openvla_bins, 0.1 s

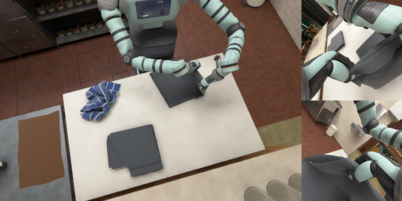R 256 -188 1027, 20 19 96, 85 -52 -7, 3, tips 13 35 103, 17 51 106, 4 50 105. L 301 -87 973, 15 21 97, 86 -52 -2, 4, tips 14 -32 104, 18 -49 105, 4 -48 105. Base. Camera 1943, -4 -28 -96

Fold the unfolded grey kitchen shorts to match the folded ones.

123 131 129 132 131 127 0 128 128 128 128 128 128 128 128 128 123 132 130 129 132 128 0 128 128 128 128 128 128 128 128 128 128 128 128
